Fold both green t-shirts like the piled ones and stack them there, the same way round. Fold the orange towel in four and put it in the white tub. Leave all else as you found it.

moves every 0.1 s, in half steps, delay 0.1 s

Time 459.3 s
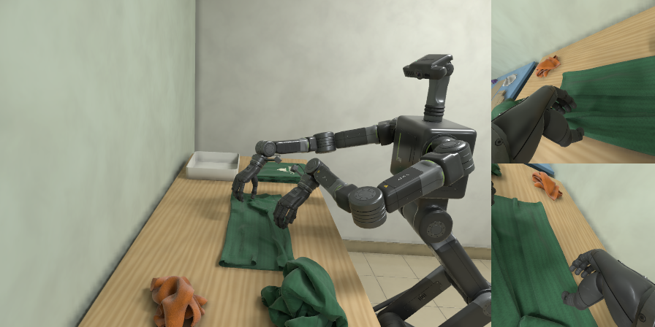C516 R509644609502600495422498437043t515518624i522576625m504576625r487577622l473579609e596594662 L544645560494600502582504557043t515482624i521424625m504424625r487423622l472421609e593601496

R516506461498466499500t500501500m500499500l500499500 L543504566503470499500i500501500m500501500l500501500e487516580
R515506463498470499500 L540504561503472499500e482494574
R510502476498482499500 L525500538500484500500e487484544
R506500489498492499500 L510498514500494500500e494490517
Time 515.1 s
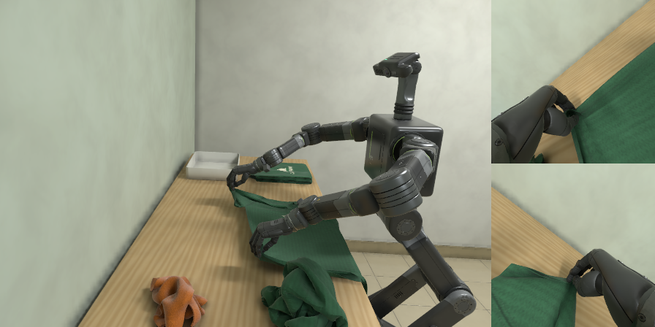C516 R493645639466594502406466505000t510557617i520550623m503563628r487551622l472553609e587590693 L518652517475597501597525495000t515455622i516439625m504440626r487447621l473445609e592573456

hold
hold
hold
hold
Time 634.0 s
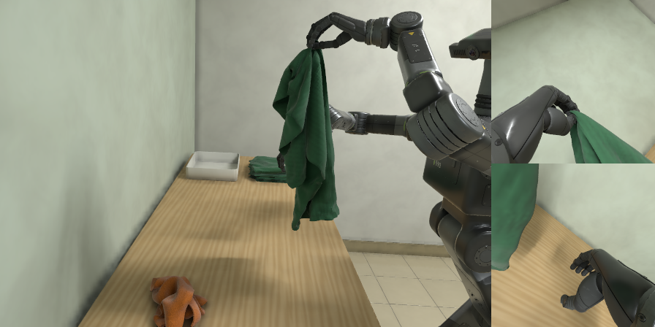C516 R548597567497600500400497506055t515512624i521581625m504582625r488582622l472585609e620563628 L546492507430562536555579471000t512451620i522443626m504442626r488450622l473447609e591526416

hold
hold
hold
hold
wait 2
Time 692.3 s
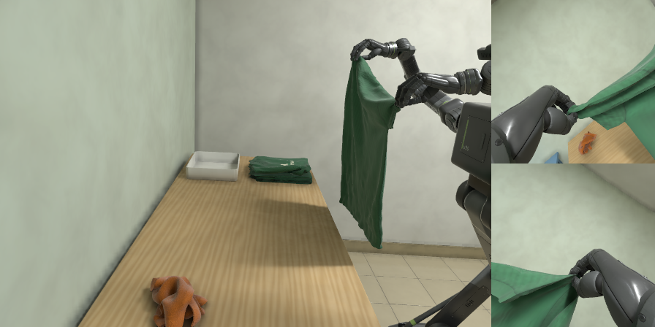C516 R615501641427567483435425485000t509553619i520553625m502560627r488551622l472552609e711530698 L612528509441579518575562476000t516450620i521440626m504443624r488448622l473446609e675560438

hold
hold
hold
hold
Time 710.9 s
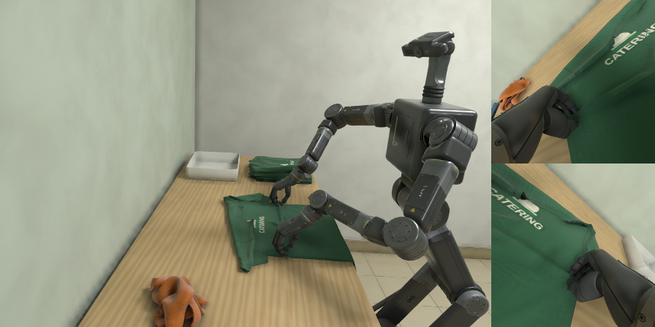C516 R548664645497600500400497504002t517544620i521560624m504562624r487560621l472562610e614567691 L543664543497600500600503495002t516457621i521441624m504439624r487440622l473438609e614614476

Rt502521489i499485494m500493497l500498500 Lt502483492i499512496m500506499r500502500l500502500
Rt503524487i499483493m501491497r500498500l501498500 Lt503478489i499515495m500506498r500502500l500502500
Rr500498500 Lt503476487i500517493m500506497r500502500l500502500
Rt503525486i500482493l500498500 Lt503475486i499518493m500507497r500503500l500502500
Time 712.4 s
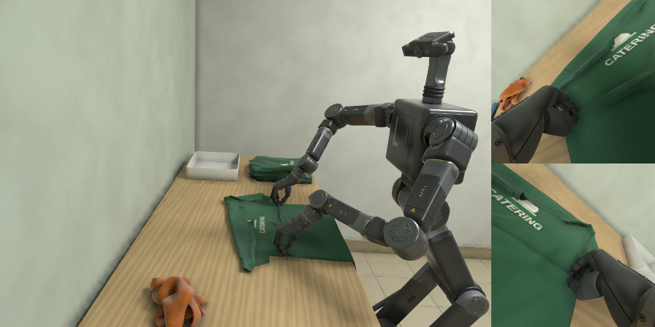C516 R549664645497600500400497505000t517545622i521560626m505558625r487554622l472556610e615567691 L544664543497600500600503495000t516454621i520441625m505445623r487446622l472444609e614614476

R501498498 L501498498t504473484m500508497
R501482498m500489495r500499500 L499482497
R498462499t504526485i491486494m500488495r500498500l501498500e504474508 L498464495t505473485
R498450499500500500500e504468508 L499452497
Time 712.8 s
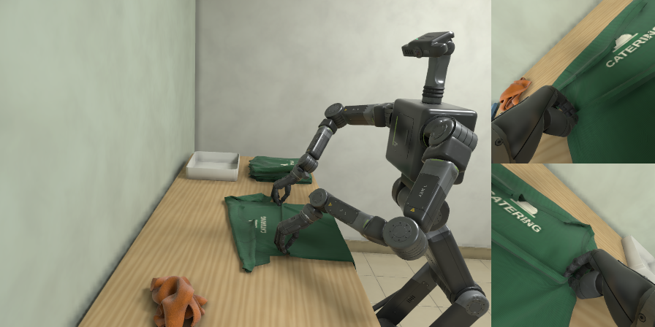C516 R549662645497600500400497505000t515548621i529553624m504558625r487553622l472555610e615566692 L543662543497600500600503495000t515454621i516441625m504445624r487447622l472445609e614614476

R498446499e507468509 L499446497
R496432501499500502500t506526485i494483492m502487495r500499500e516464514 L494430498501500503500t505473484i504522491r500501500
R491416501501500504500i495482491e518458515 L490416499501500504500l500501500
R489406500501500504500 L487406500501500504500m501508496
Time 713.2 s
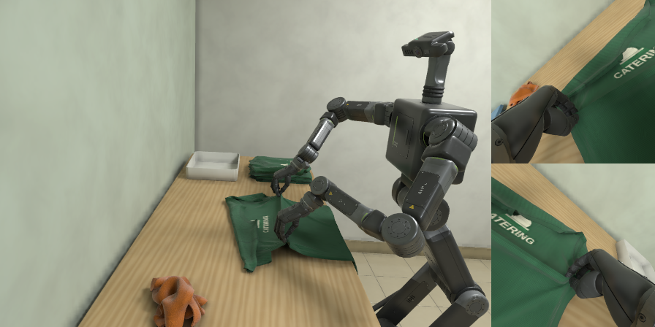C516 R547649645496600500400496505000t513549621i525555625m502558626r487551622l473553610e617559694 L542649543496600500600504495000t518453621i522440626m504446624r487447622l472445609e611611474

R488406498501500504500t507526484i496481491 L490406499501500504500t501474485i495522491r500501499
R487406500501500504500m502485493 L490408499501500504500m500507497
R489406500501500504500 L490408499500500506500t500474485e465468503
R490408499500500506500l500499500 L487408500m500508497r500501500l500501500
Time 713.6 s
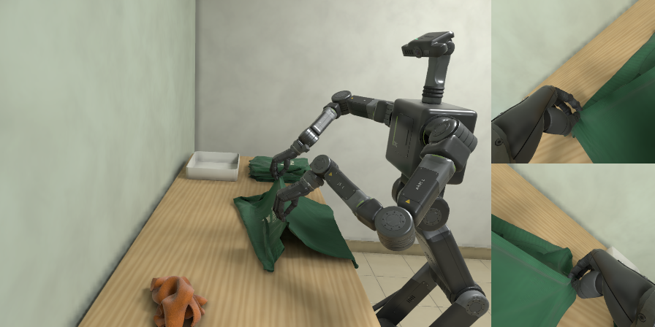C516 R545630646493600500400493505000t509550620i518556625m502560627r487551622l473553610e621551697 L540630543493600501600507495000t521451621i530443625m504446624r488448621l472446609e605607474

R490406499500500506500e516464503 L488406498501500504500t500474484
R489406500501500504500 L490408499501500504500m501508496l500502500
R489406500501500504500 L490408499500500506500t500473484r500501500
R488406498501500504500 L488406498500500506500m501508496
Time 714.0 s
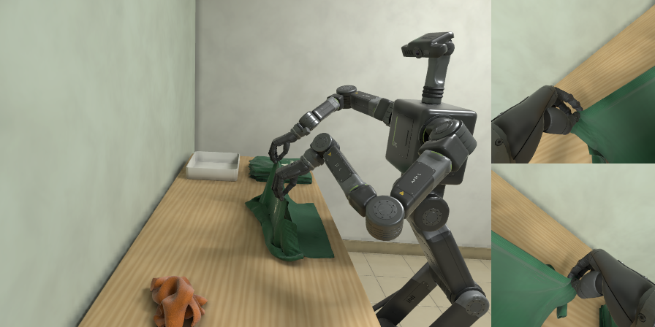C516 R542613646489599500401489505000t509550620i518556625m502560627r487551622l473552610e626544698 L537613543490599501599510495000t521451621i531443626m504447624r488449621l472447609e597600476

R485408499500500506500 L485408499500500506500
R472416501502500507500 L473416499500500506500
R457422502501500509500e487470489 L458422500499500508500e466454513
R449426499501500509500e480468485 L451428500501500509500
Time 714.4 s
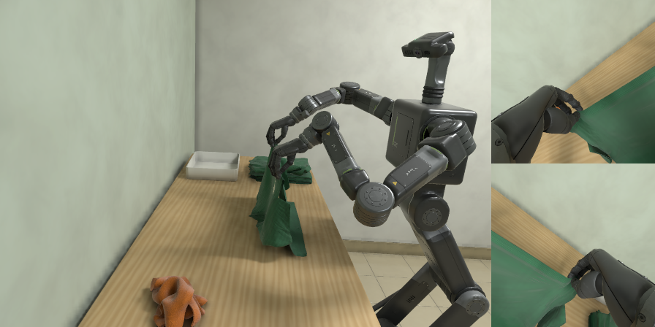C516 R537593646484599501401484505000t509550620i518556625m502560627r487551622l473552610e627539698 L532593543484599501599516495000t521450621i531442626m504447624r487450621l472448609e590592479

R449426499500500511500e480474485 L449426499500500511500
R451428500500500511500e482476485 L449428499500500511500
R451426500500500511500 L451426500500500511500
R451426500500500511500 L451428500500500511500
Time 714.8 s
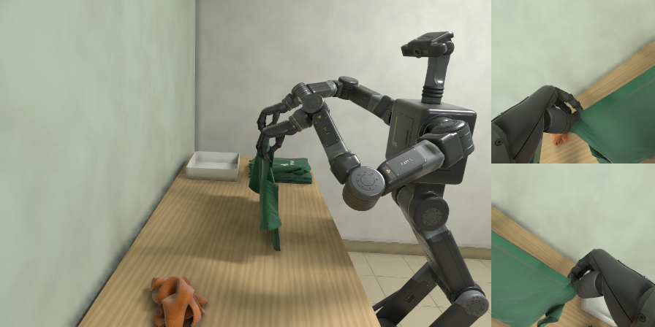C516 R525578647477597501403477505000t509549620i518556625m502560627r487551622l473552610e623533695 L520578544478597501597522495000t521450621i531442626m504447624r487450621l472448609e583582483

R451432500500500511500 L451434500502500511500
R446458502502500511500 L445458500502500511500
R441484500502500513500i501479491 L441484500502500513500
R439498500502500513500e467500478 L438498502500500513500
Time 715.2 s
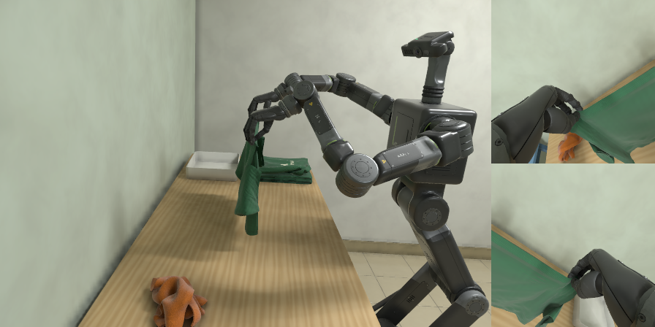C516 R513567647470595502405470504000t509549620i518556625m502560627r487551622l473552610e618530691 L508567545471596502595529495000t521450621i531442626m504447624r487450621l472448609e579575487

R440500502500500513500e466498475 L441500500500500513500
R440498502500500513500r500499500 L441498500502500513500
R441498500502500513500 L442498501502500513500
R441496500502500513500m502485492 L441498500501500515500
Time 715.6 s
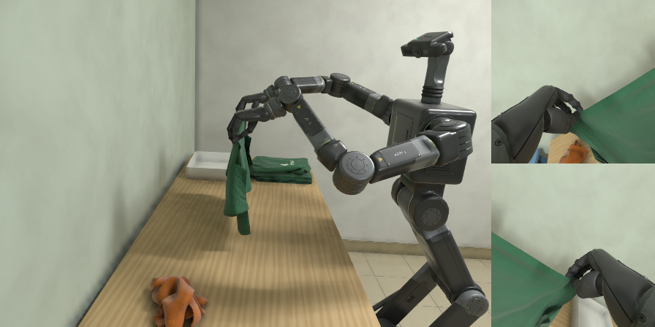C516 R499567648462593502407462504000t511550620i524554625m503559627r487551622l473552610e611530686 L494567545463593502593537495000t521450621i531442626m504447624r487450621l472448609e578574490

R447496500500502513500 L445500500500500513500
R470498500t508526484 L469500498
R492496499 L492498497501500504500
hold
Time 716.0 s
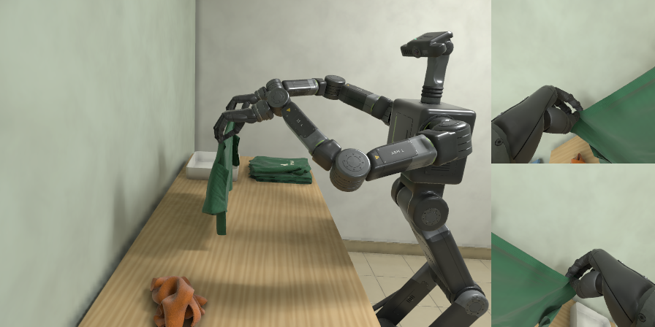C516 R490568649457590502410457505000t512550620i524554625m504559627r487550622l473552610e605532682 L484567546457590502590543495000t521450621i531442626m504447624r487450621l472448609e576573494

L505496498
hold
hold
hold
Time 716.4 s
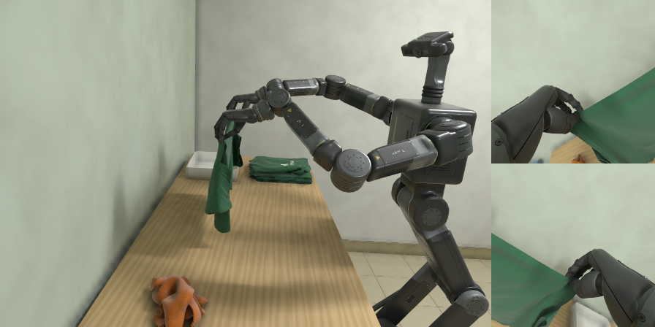C516 R490567649456590502410456505000t512550620i524554625m504559627r487550622l473552610e605532682 L485567546456590502590544495000t521450621i531442626m504447624r487450621l472448609e577573494

R502498494
hold
hold
hold
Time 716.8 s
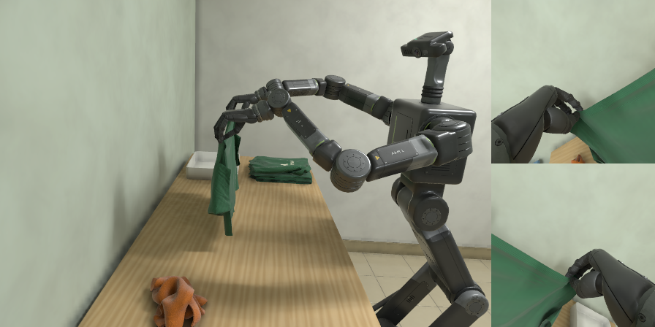C516 R490567648456590502410456505000t512550620i524554625m504559627r487550622l473552610e604532682 L485567546456590502590544495000t521450621i531442626m504447624r487450621l472448609e577573494

R503496499
hold
hold
hold
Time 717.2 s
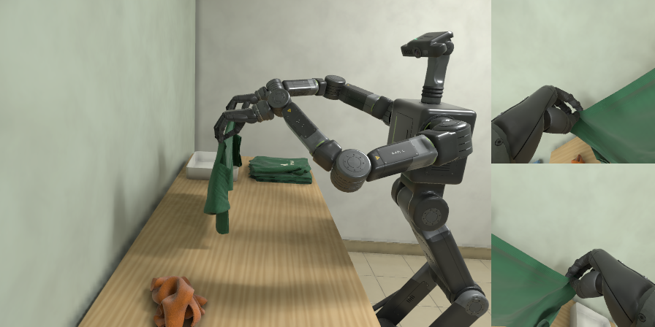C516 R490567648456590502410456505000t512550620i524554625m504559627r487550622l473552610e604532682 L485567546456590502590544495000t521450621i531442626m504447624r487450621l472448609e577573494

hold
hold
hold
hold
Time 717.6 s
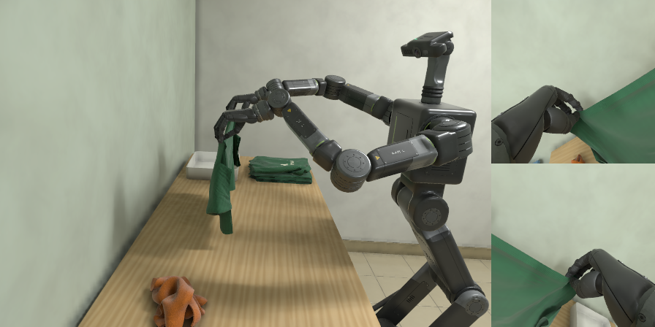C516 R490567648456590502410456505000t512550620i524554625m504559627r487550622l473552610e604532682 L485567546456590502590544495000t521450621i531442626m504447624r487450621l472448609e577573494

hold
hold
hold
hold
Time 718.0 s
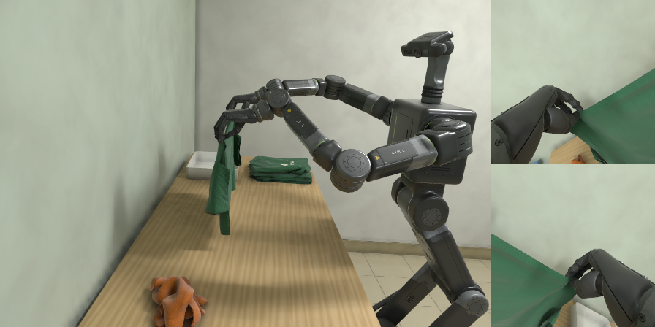C516 R490567648456590502410456505000t512550620i524554625m504559627r487550622l473552610e604532682 L485567546456590502590544495000t521450621i531442626m504447624r487450621l472448609e577573494

hold
hold
hold
hold
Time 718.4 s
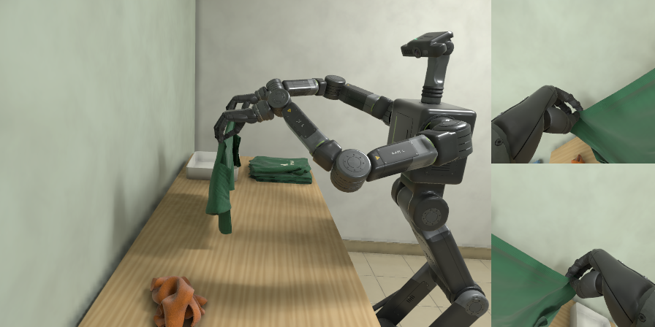C516 R490567648456590502410456505000t512550620i524554625m504559627r487550622l473552610e604532682 L485567546456590502590544495000t521450621i531442626m504447624r487450621l472448609e577573494

hold
hold
hold
hold
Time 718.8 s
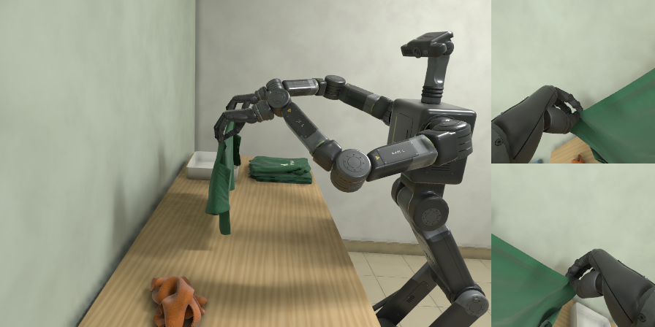C516 R490567648456590502410456505000t512550620i524554625m504559627r487550622l473552610e604532682 L485567546456590502590544495000t521450621i531442626m504447624r487450621l472448609e577573494

hold
hold
hold
hold
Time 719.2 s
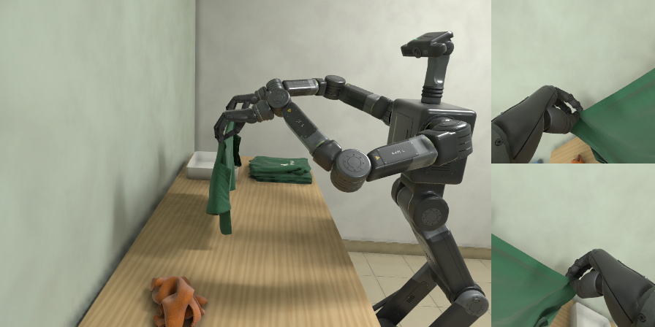C516 R490567648456590502410456505000t512550620i524554625m504559627r487550622l473552610e604532682 L485567546456590502590544495000t521450621i531442626m504447624r487450621l472448609e577573494

hold
hold
hold
hold
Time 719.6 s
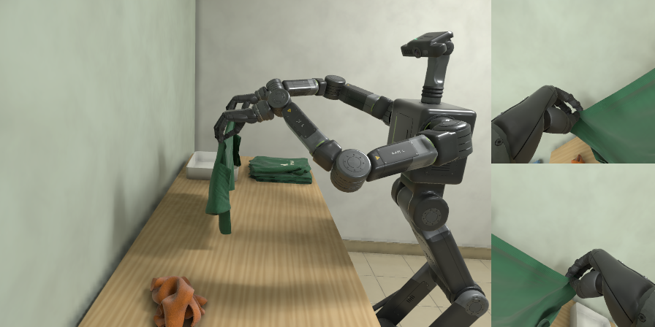C516 R490567648456590502410456505000t512550620i524554625m504559627r487550622l473552610e604532682 L485567546456590502590544495000t521450621i531442626m504447624r487450621l472448609e577573494

hold
hold
hold
hold
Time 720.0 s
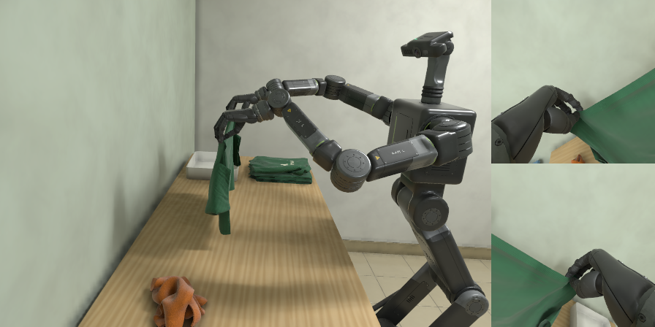C516 R490567648456590502410456505000t512550620i524554625m504559627r487550622l473552610e604532682 L485567546456590502590544495000t521450621i531442626m504447624r487450621l472448609e577573494

hold
hold
hold
hold
hold
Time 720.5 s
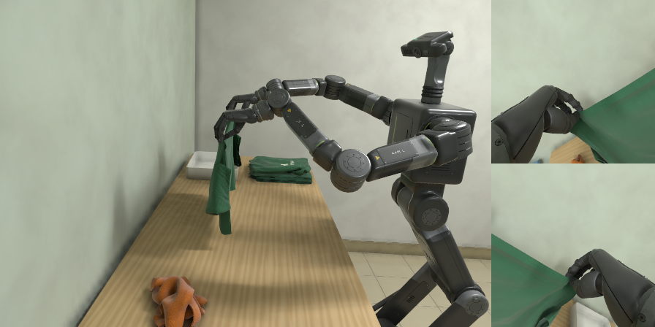C516 R490567648456590502410456505000t512550620i524554625m504559627r487550622l473552610e604532682 L485567546456590502590544495000t521450621i531442626m504447624r487450621l472448609e577573494

hold
hold
hold
hold
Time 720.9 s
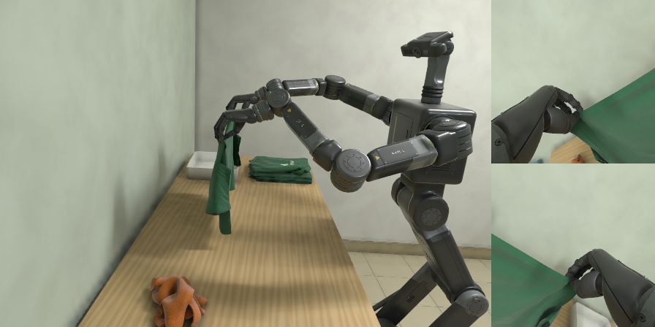C516 R490567648456590502410456505000t512550620i524554625m504559627r487550622l473552610e604532682 L485567546456590502590544495000t521450621i531442626m504447624r487450621l472448609e577573494

hold
R492512499501498503500 L492512499
R479526499501498504500 L479526499501500504500
R473534499501500504500 L473536499501500504500
R477534498 L475534498501500504500
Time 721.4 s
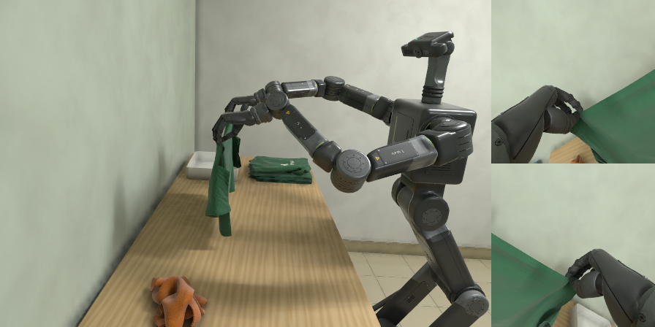C516 R488570648455589502411455504000t512550620i524554625m504559627r487550622l473552610e603534681 L483570546455589502589545495000t521450621i531442626m504447624r487450621l472448609e577575495

R494536498500500500500e490512492 L494538498500500500500
R514540496499500496500 L516542497499500496500e508518490
R526542498501500492500 L527542497501500492500
R530542498501500492500 L529542495501500492500
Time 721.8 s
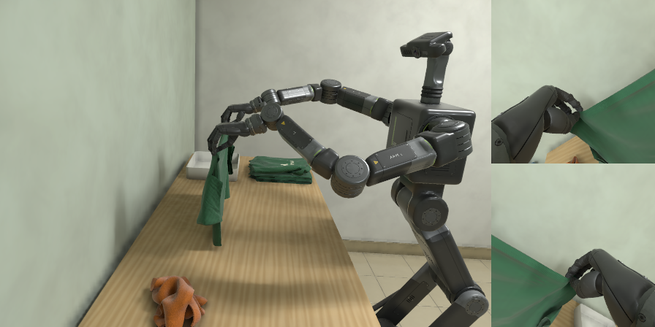C516 R485579648456590502411456504000t512550620i524554625m504559627r487550622l473552610e601537679 L480579546456590502589544495000t521450621i531442626m504447624r487450621l472448609e578578495

R541548497499500491500 L542548496500500489500
R554552496500500489500 L553552495500500489500
R561554496500500489500 L561554496500500489500
R563552495499500491500 L563554495499500491500
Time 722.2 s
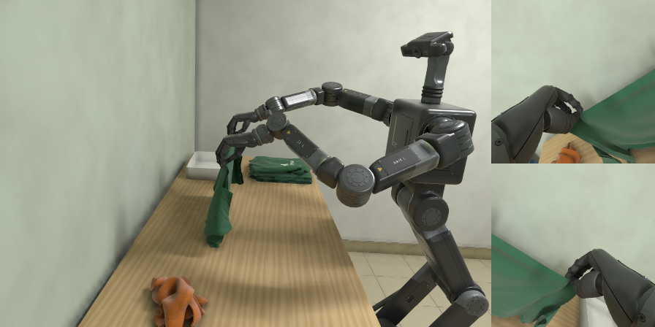C516 R494589648462592502408462504000t512550620i524554625m504559627r487550622l473552610e604540683 L488589545462592502592538495000t521450621i531442626m504447624r487450621l472448609e581585491

R563552495499500491500e521512520 L563554495501500492500
R563556495501500490500 L561554494501500490500
R561554496501500490500 L561554496500500489500e525526477
R561556496500500489500 L561554496500500489500
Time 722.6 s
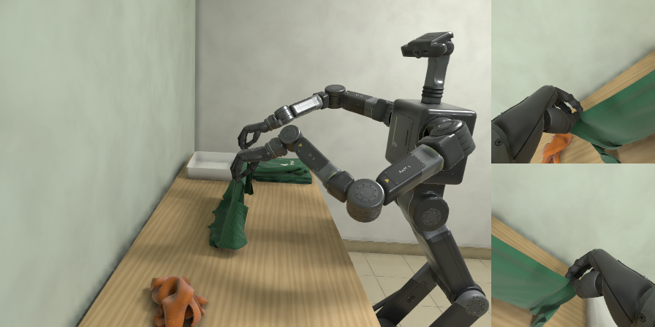C516 R507601647468595502405468505000t512550620i524554625m504559627r487550622l473552610e609544689 L502601545468595502595532495000t521450621i531442626m504447624r487450621l472448609e587593485

R561554496500500489500 L561556496500500489500
R561554494500500489500 L561556494500500489500
R561554496499500491500 L561554494500500489500
R563554497499500491500 L561554496499500491500
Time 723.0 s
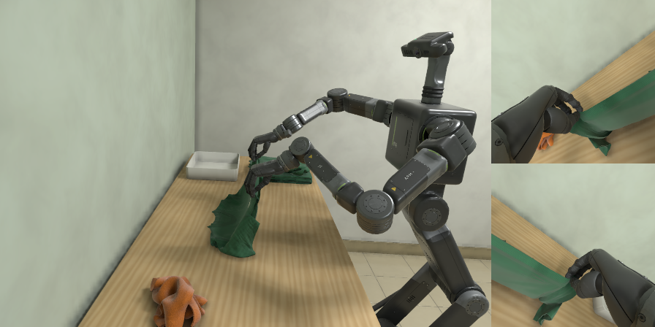C516 R519613647475597501403475505000t512550620i524554625m504559627r487550622l473552610e614548692 L514614544475597501597525495000t521450621i531442626m504447624r487450621l472448609e594599481

R559552495499500491500 L558552497499500491500
R556548496501500492500e516512510 L556550496501500492500
R554546496501500492500e513512507 L554548496500500494500
R553546495500500494500e518514510 L553546495500500494500
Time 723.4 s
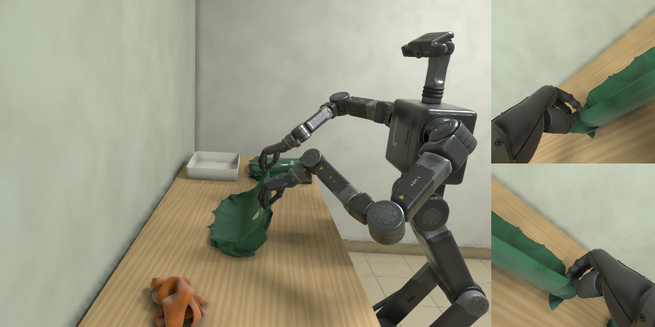C516 R532625646481598501402481505000t512550620i524554625m504559627r487550622l473552610e619553695 L527625544481598501598519495000t521450621i531442626m504447624r487450621l472448609e601605477

R553546495500500494500e514520507 L553546495500500494500
R554546498500500494500e516518508 L553546495498500493500
R554548498500500494500e514516507 L554548496498500493500
R554546496498500493500 L554546498501500492500
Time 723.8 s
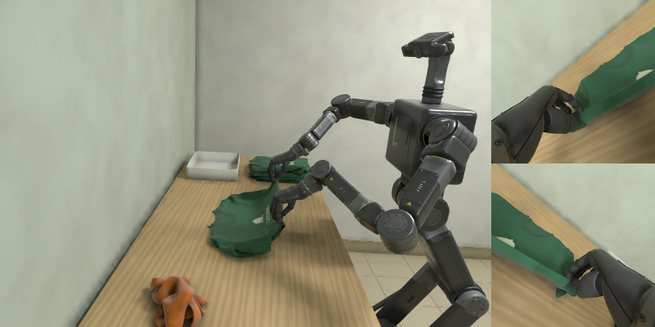C516 R541634646485599501401485505000t512550620i524554625m504559627r487550622l473552610e622556697 L536634543485599501599515495000t521450621i531442626m504447624r487450621l472448609e608609474

R554548496498500493500 L554548496501500492500
R554546496500500494500 L554548496500500494500e533510484
R553546495500498494500 L554548496500500494500
R553546495500500494500 L552546497500500494500
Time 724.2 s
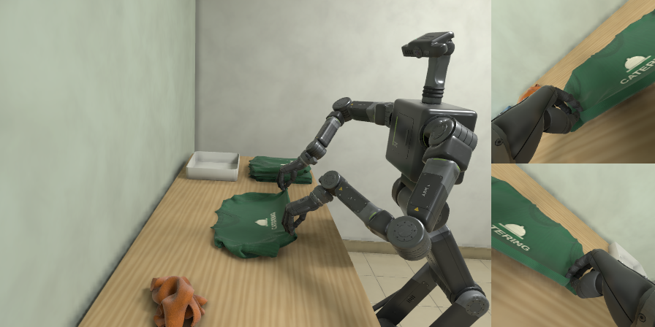C516 R554646645490600500401490505000t512550620i524554625m504559627r487550622l473552610e625560698 L549646542490600500599510495000t521450621i531442626m504447624r487450621l472448609e615612471

R547542498500500494500 L548542496500502494500
R543538498500500494500 L544538496500500494500
R541536497500500494500 L541536497500500494500
R539534497500500494500 L539534499500500494500
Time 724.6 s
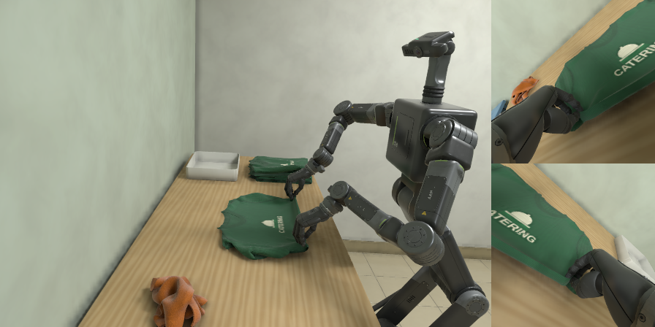C516 R564655645495600500400495505000t512550620i524554625m504559627r487550622l473552610e627564699 L559655542495600500600505495000t521450621i531442626m504447624r487450621l472448609e622614469

R527520497 L525522496
hold
hold
L500498500
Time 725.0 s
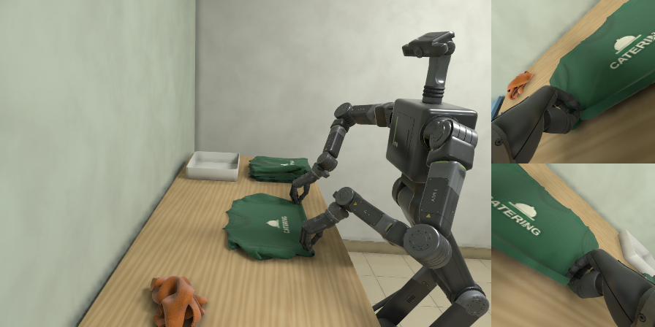C516 R570660644497600500400497505000t512550620i524554625m504559627r487550622l473552610e628566699 L565660542497600500600503495000t521450621i531442626m504447624r487450621l472448609e625616468

hold
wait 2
R503500499 L503500499
Rt507521489i496485493m501487494r500501500l500501500 L503500497t499479488i489518493m500507497r500499500l500499500
R504500499t505505498i496494497m500493496r500506500l499505500 L505500498t496496497i490510496m500500499r500494501l500494500
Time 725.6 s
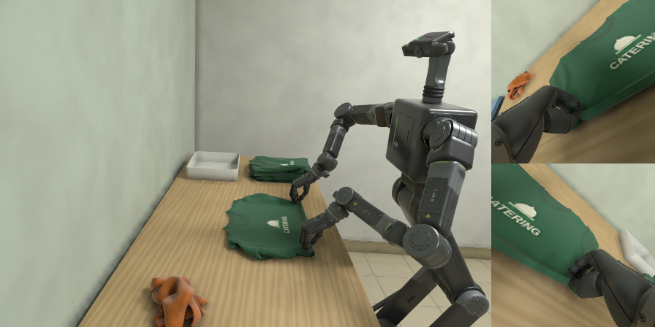C516 R570660644497600500400497505000t512550620i524554625m504559627r487550622l473552610e628566699 L565660542497600500600503495000t521450621i531442626m504447624r487450621l472448609e625616468

R506498500t504491503i497501500m500497498r500507500l500504499 L505500498t496510503i492504499m500497501r500493500
R507500498t504481504i497509500m500503498r501508499l499511500 L507500498t497520504i497497499m500491501r500489500l500491500
R505500498t506484505i498504500m501498498r500504500l500505500 Lt498517504i497501498m500496500r500496500l500495500
R505500498t505482503i498509500m500505499r500507500l500508500 L505500498t499517502i498494499m500492500r500493500l500493500
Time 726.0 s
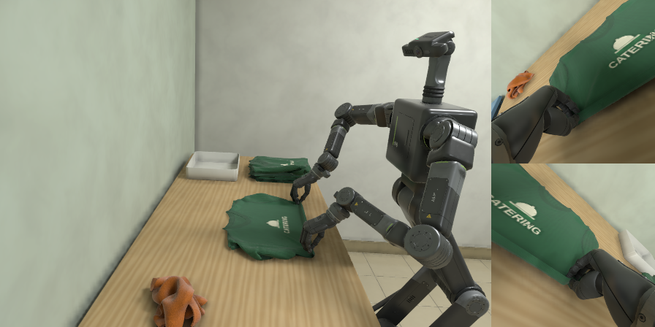C516 R571660644497600500400497505001t513542622i522557625m504559626r488557621l472557609e629566699 L566660542497600500600503495000t516458623i522442626m504443625r487443621l472442609e626616468

R504498499t501495501i499503501m500502500r500504501l501503500 L504500499t500504501i499498500m500498500r500498500l500497500
R504498499t499494499i500507500m500508500r500509500l500508500 L504500499t500505500i500493501m500494500r500493500l500492500
R505494498t498501499i501500500m500502500r500503500l500503500 L504496499t500500499i501497501m500498500r500497500l500496500
R505474498t499496499i501505499m500506500r500507500l500507500 L505474498t500506499i500492500m500492500r500492500l501491500
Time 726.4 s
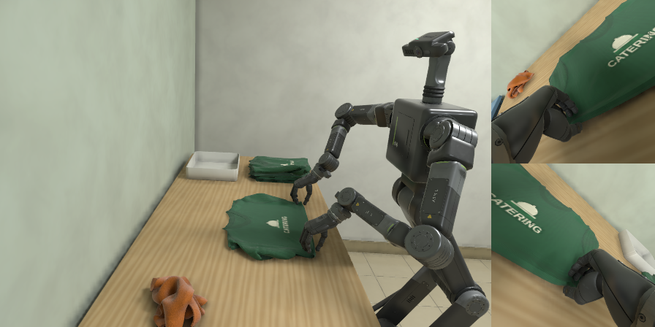C516 R572660644497600500400497505020t516529625i520564626m504563625r488563622l473565609e629567699 L567660542497600500600503495019t515471625i521437625m504437625r487437622l472435609e627616468

R505448498t499499500i501502500m500502500r500502500l500502500e518472510 L505448498t500501500i500499500m500499500r500498500l501499500e483488494
R507434498t500493500i500507500m500507500r500507500l500507500e521466512 L505434498t500506500i500494500m500494500r500494500l500494500
R507438498t500493500i500507500m500507500r500507500l500507500 L507440498t500506500i500494500m500494500r500494500l500494500
R503462499r500506500 L504462499t500506500
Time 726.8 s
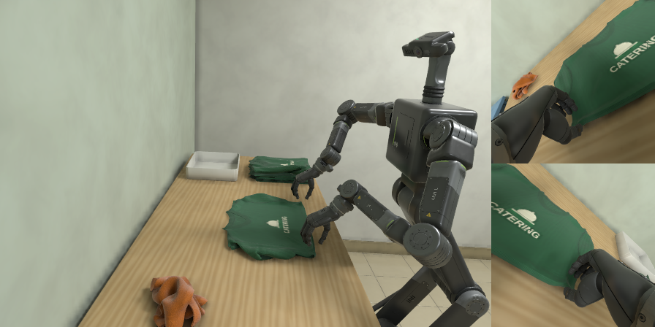C516 R573652644497600500400497505027t515526624i521568625m504568625r488569622l472571609e633562701 L568652541497600500600503495028t515475624i521432626m504432625r487431622l473429610e624614467

R501486498
L500498500
hold
hold
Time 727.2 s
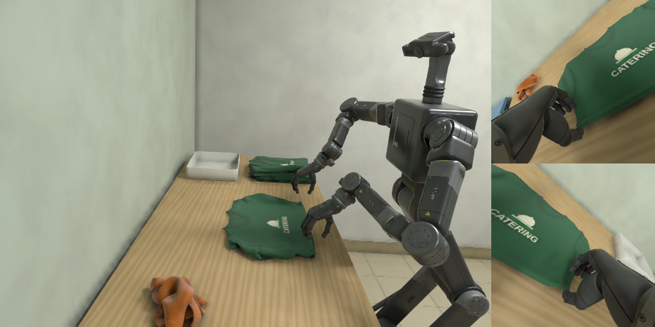C516 R574647644497600500400497505039t515520624i521574625m504574625r488575622l472577609e635560702 L569647541497600500600503495040t515480624i521426625m504426625r487425622l473423610e623613467

R500498500
R497498497500498500500t500499500i500501500m500501500r500501500l500501500 L500498500500502500500t500501500i500499500m500499500r500499500l500499500
R485498478500486500500 L506498508500514500500
R469498455500472500500t500498500i500502500m500502500r500502500l500502500 L511498517500528500500t500502500i500498500m500498500r500498500l500498500
R460496444500466500500t500498500 L514498522500534500500
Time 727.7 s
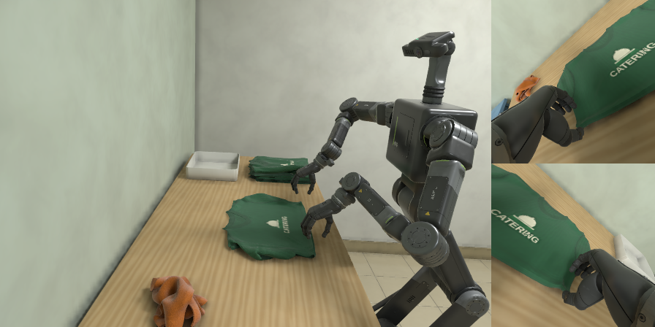C516 R573647644497600500400497504040t515519624i521574625m504575625r488575622l472577609e633560702 L569647542497600500600503494040t515481624i521425625m504425625r487425622l473423610e623613467

R460496444500466500500t500497500i500502500m500502500r500502500l500502500 L514498522500534500500t500503500i500498500m500498500r500498500l500498500
R460496444500464500500t500498500 L515498524500536500500t500502500
R462498444500464500500t500498500i500502500m500502500r500502500l500502500e444490472 L515498524500536500500t500502500i500498500m500498500r500498500l500498500
R462496446499466502500e443482469 L515498522502534501500
